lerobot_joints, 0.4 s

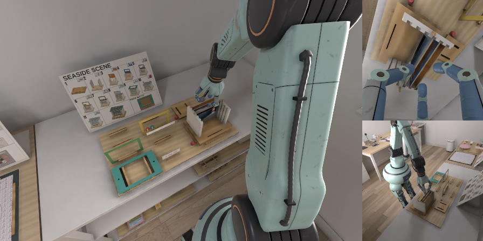R joints 26 22 111 11 32 -34, 452 -200 196, 18 -2 -98, 98 0 18, 39, tips 0 -25 146, 25 15 146, -26 14 146. Torso joints 311. Base. Head -30 52. Camera 34 172 756, 53 -30 -79, -50 -87 0
{"j1.pos": 25.5, "j2.pos": 22.3, "j3.pos": 111.5, "j4.pos": 10.9, "j5.pos": 32.0, "j6.pos": -33.9, "grip.pos": 28, "thumb_x.pos": 0.0, "thumb_y.pos": -24.5, "thumb_z.pos": 146.4, "index_x.pos": 25.5, "index_y.pos": 14.6, "index_z.pos": 146.1, "middle_x.pos": -25.6, "middle_y.pos": 14.2, "middle_z.pos": 146.4, "t1.pos": 310.8, "forward.pos": 0.0, "left.pos": 0.0, "turn_left.pos": 0.0, "pan.pos": -29.7, "tilt.pos": 52.4}

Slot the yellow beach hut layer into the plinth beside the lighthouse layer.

{"j1.pos": 13.4, "j2.pos": 22.4, "j3.pos": 110.8, "j4.pos": 5.8, "j5.pos": 31.2, "j6.pos": -17.7, "grip.pos": 24, "thumb_x.pos": 0.0, "thumb_y.pos": -25.1, "thumb_z.pos": 145.8, "index_x.pos": 22.0, "index_y.pos": 12.2, "index_z.pos": 146.1, "middle_x.pos": -22.1, "middle_y.pos": 12.8, "middle_z.pos": 146.2, "t1.pos": 310.8, "forward.pos": 0.0, "left.pos": -0.1, "turn_left.pos": 0.0, "pan.pos": -29.7, "tilt.pos": 52.4}
